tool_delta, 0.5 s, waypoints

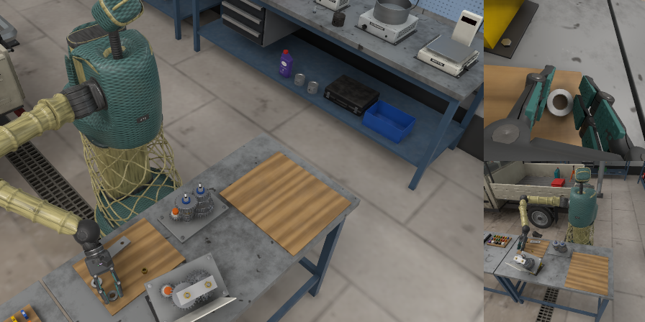R -376 1415 706, 37 71 -60, -85 0 -52, 37. Base. Camera 1455, 3 72 69, 100 -5 0

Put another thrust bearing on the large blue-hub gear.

R516463460500500500488 B500500500
